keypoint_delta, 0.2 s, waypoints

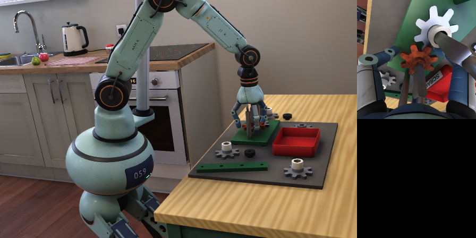R 202 525 1421, 0 100 0, 91 0 -41, 83, tips 0 -49 147, 43 25 146, -43 25 146. Base. Camera 587, -4 31 95, 99 12 0

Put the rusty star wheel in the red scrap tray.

R500500500514499493486499506t500509500i493496500m507496500 B499500500
